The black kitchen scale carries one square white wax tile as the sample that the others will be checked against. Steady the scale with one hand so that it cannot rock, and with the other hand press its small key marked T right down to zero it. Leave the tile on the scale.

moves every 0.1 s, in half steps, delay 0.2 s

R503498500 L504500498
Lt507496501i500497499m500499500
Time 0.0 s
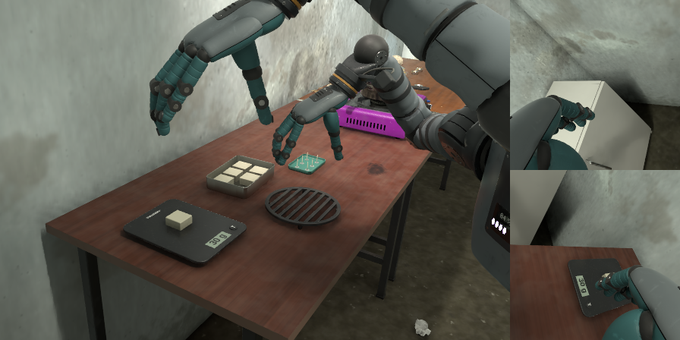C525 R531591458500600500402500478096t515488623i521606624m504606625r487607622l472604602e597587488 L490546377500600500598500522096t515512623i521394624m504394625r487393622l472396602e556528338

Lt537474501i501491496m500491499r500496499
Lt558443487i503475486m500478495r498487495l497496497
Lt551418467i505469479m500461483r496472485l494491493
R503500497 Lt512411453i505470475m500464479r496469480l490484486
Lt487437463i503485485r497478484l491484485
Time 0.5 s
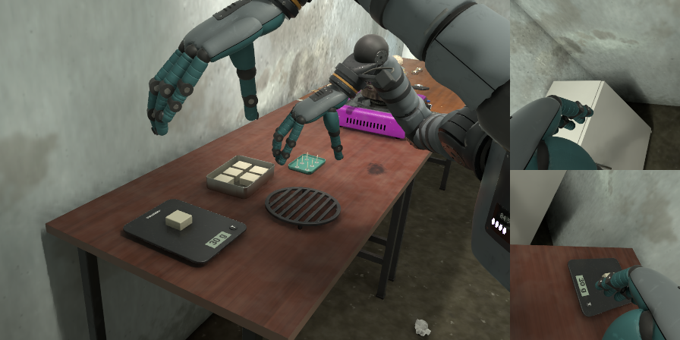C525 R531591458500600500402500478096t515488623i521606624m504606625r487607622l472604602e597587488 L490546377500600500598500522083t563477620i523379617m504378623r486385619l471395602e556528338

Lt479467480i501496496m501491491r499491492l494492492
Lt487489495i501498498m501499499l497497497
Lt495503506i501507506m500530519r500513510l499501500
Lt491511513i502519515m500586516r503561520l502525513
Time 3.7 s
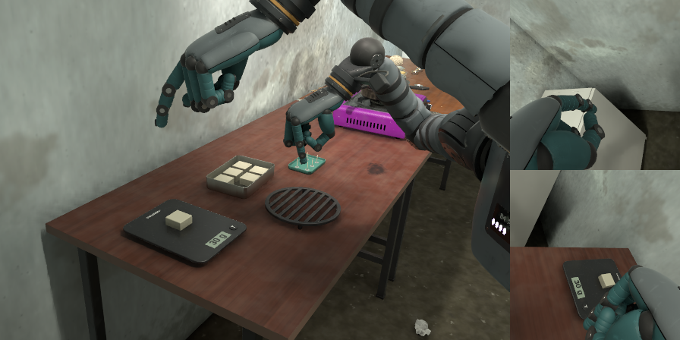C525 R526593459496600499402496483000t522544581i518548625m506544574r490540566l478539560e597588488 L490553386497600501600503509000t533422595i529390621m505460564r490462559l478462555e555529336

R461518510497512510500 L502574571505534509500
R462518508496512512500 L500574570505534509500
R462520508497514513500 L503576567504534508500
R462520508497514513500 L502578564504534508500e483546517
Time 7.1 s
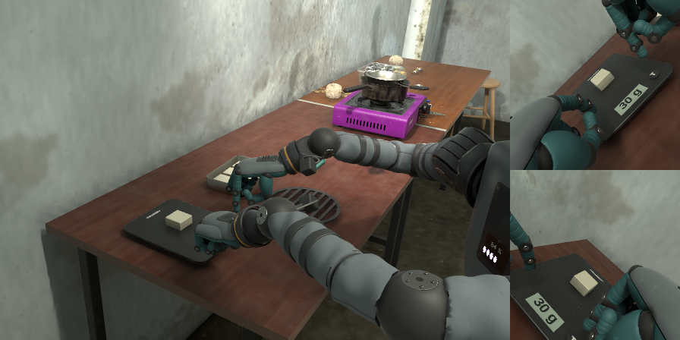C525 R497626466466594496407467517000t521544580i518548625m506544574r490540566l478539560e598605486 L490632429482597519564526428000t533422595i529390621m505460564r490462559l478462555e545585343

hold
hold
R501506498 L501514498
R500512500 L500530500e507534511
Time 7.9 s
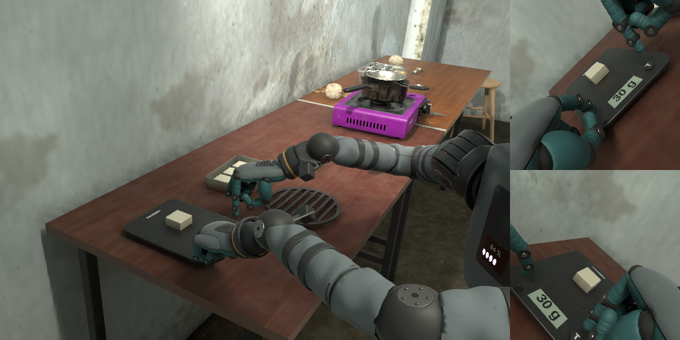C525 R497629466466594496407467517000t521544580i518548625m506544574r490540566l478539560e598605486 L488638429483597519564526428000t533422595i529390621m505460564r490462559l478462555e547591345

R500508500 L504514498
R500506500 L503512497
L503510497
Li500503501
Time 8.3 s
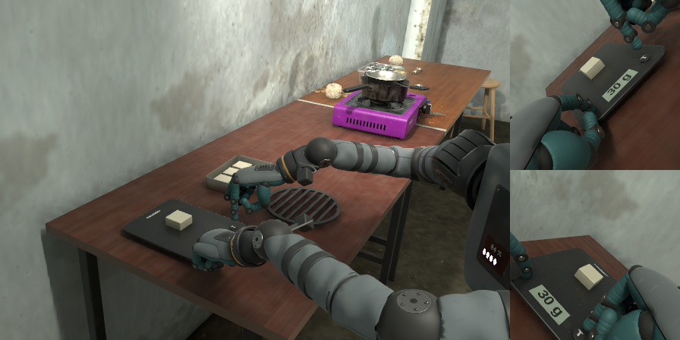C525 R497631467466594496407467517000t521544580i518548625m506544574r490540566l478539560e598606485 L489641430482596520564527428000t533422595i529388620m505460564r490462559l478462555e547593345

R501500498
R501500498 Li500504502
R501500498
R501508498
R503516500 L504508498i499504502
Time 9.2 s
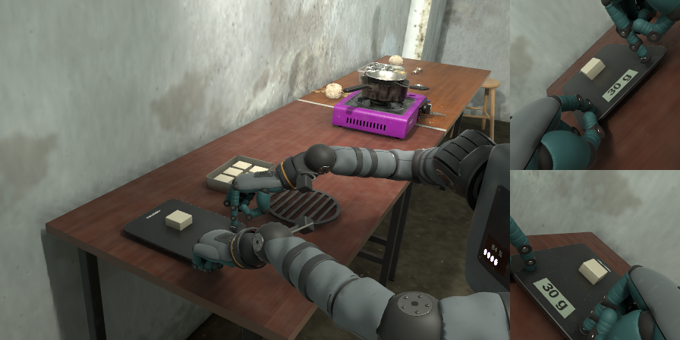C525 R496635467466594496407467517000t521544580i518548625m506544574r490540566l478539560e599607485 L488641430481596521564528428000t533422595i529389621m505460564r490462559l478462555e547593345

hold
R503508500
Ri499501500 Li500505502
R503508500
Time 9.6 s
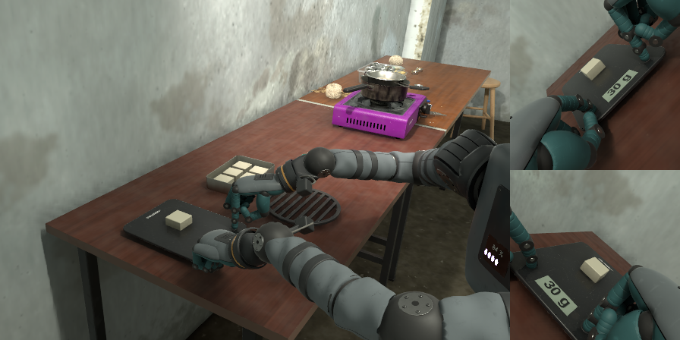C525 R496636467465594496407467517000t521544580i517547624m506544574r490540566l478539560e599608484 L488641430481596521564528428000t533422595i529389621m505460564r490462559l478462555e547593345

R503506500
R503496500i499502501
R503482500i499503501
R506466499 Li500506502
R507454498i500501500
R509450502i500499500
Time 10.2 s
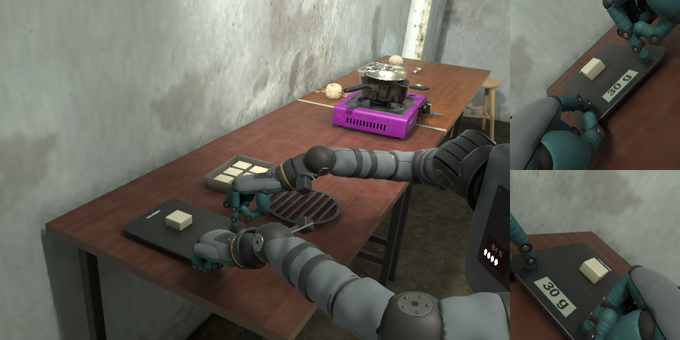C525 R496633467466594496407467517000t521544580i517549625m506544574r490540566l478539560e599607485 L488641430481596521564528428000t533422595i529389621m505460564r490462559l478462555e547593345

R510450503
R513450503i500499500e499484507
R514452501 Li500506501
R517454504
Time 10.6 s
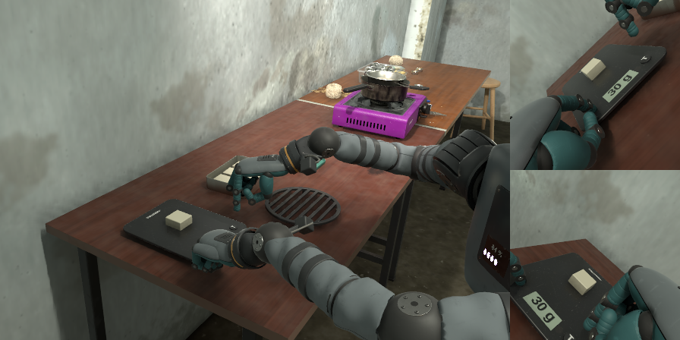C525 R498622467466594496407467517000t521544580i517548625m506544574r490540566l478539560e598604486 L488641430481596521564528428000t533422595i529390621m505460564r490462559l478462555e547593345

R519454505 L505504497
R521458506 L507484495
R521464506 L508458491i500505502
R519472505 L514426483i499502501
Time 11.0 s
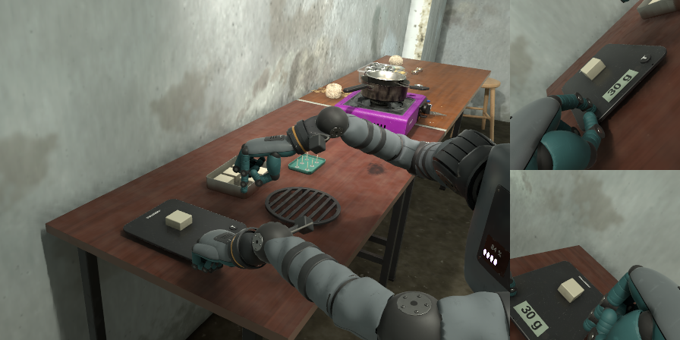C525 R502612469466594496407467517000t521544580i517548625m506544574r490540566l478539560e599603487 L488641430482596520564527428000t533422595i529390621m505460564r490462559l478462555e547593345

R516478503 L520408472i500497500
R510488500 L526408462i500496499e492444450
R504496498 L532416454i500496499
L530438457
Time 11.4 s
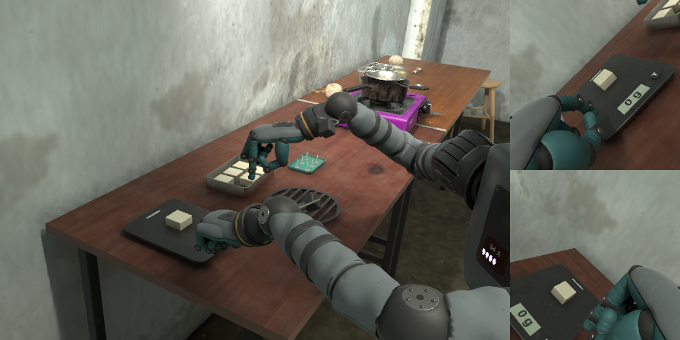C525 R505607470466594496407467517000t521544580i517548625m506544574r490540566l478539560e599604486 L491624425482596519564526428000t533422595i529393622m505460564r490462559l478462555e545582336

L524460468
L514482483
L505494494
hold
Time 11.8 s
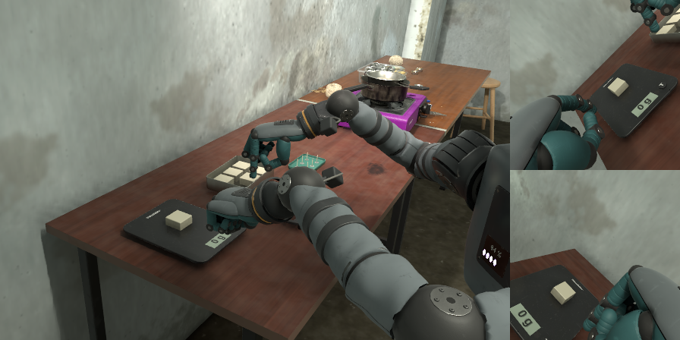C525 R505607470466594496407467517000t521544580i517548625m506544574r490540566l478539560e599604486 L496612417482596519564526428000t533422595i529390621m505460564r490462559l478462555e545577327

hold
hold
hold
hold
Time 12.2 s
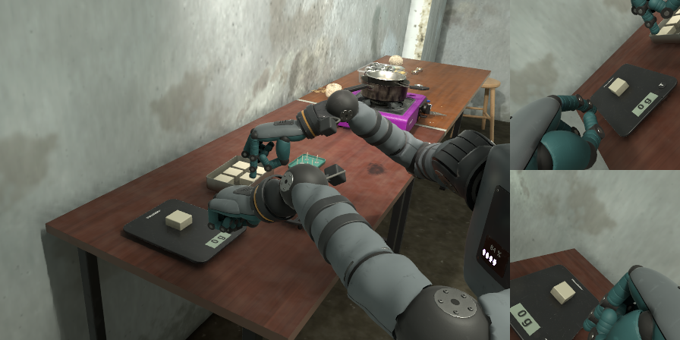C525 R505607470466594496407467517000t521544580i517548625m506544574r490540566l478539560e599604486 L496612417483597519564526428000t533422595i529390621m505460564r490462559l478462555e545577327

hold
hold
hold
hold
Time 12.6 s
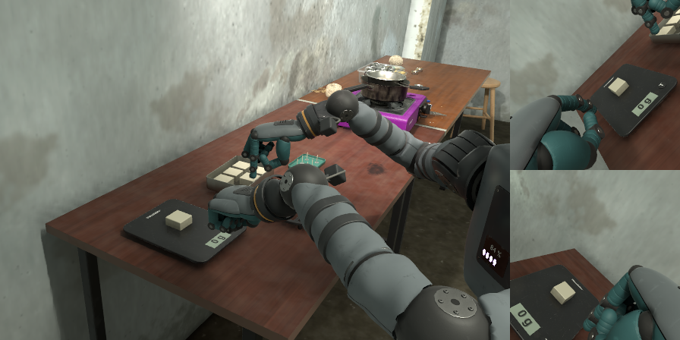C525 R505607470466594496407467517000t521544580i517548625m506544574r490540566l478539560e599604486 L496612417483597519564526428000t533422595i529390621m505460564r490462559l478462555e545577327

hold
hold
hold
hold
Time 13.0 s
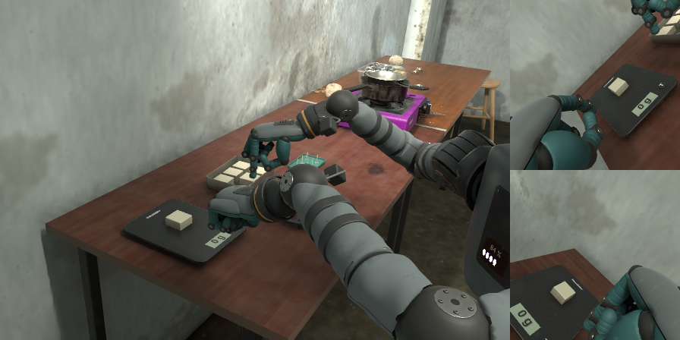C525 R505607470466594496407467517000t521544580i517548625m506544574r490540566l478539560e599604486 L496612417483597519564526428000t533422595i529390621m505460564r490462559l478462555e545577327

done
